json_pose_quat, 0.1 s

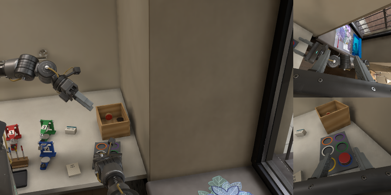R 528 335 71, 39 79 -47, 90 -44 0, 58. L 450 315 356, 58 -63 -52, -15 -70 69, 60. Camera 193 -846 1091, 34 79 -51, 92 -40 -1
{"right": {"position": [0.528, 0.335, 0.071], "rotation": [0.273, -0.728, -0.454, -0.435], "gripper": 0.058}, "left": {"position": [0.450, 0.315, 0.356], "rotation": [0.381, 0.869, 0.051, 0.311], "gripper": 0.060}}

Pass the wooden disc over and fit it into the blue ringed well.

{"right": {"position": [0.517, 0.313, 0.101], "rotation": [0.273, -0.728, -0.455, -0.434]}, "left": {"rotation": [0.381, 0.869, 0.052, 0.312]}}
